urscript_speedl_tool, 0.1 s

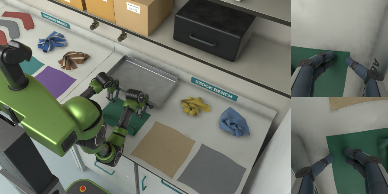R -36 1415 1046, -1 100 -1, -58 -1 -81, 24, tips 0 -21 145, 12 20 146, -12 20 146. L -216 1416 1165, 0 100 -2, 54 2 84, 24, tips 0 21 145, 12 -20 147, -12 -20 147. Base. Camera 1437, -1 77 64, 100 1 0

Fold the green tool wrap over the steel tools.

speedl(in_tool([0.052, -0.004, 0.007, -0.08, 0.04, 0.09]), a=5) # right
rq_move(206) # right
set_thumb([0.000, 0.000, 0.000]) # right
set_index([0.000, 0.000, 0.000]) # right
set_middle([0.000, 0.000, 0.000]) # right
speedl(in_tool([-0.030, 0.002, -0.002, 0.00, 0.00, 0.00]), a=5) # left
rq_move(206) # left
set_thumb([0.000, 0.000, 0.000]) # left
set_index([0.000, 0.000, 0.000]) # left
set_middle([0.000, 0.000, 0.000]) # left
set_base([0.000, 0.000, 0.00])
